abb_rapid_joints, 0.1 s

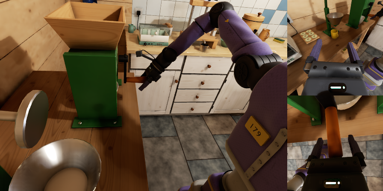R joints -4 118 -41 107 26 9 -90, 326 -397 120, 63 11 -77, 0 -99 -14, 68. L joints -30 32 72 116 132 -82 113, 218 318 262, 73 -68 -7, -68 -71 -17, 68. Torso joints 401. Camera 414 183 521, -14 -77 -62, -99 11 9
T_ROB_R: MoveAbsJ [-3.7,117.6,-41.5,106.6,25.9,8.6,-90.3], vmax, fine, tool0;
T_ROB_R: g_MoveTo 67.7;
T_ROB_L: MoveAbsJ [-30.5,32.5,71.8,116.4,132.4,-81.6,113.5], vmax, fine, tool0;
T_ROB_L: g_MoveTo 68.0;
Set_torso [400.6];

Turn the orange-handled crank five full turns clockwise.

T_ROB_R: MoveAbsJ [-3.8,117.7,-41.4,106.6,25.9,8.7,-90.2], vmax, fine, tool0;
T_ROB_R: g_MoveTo 27.7;
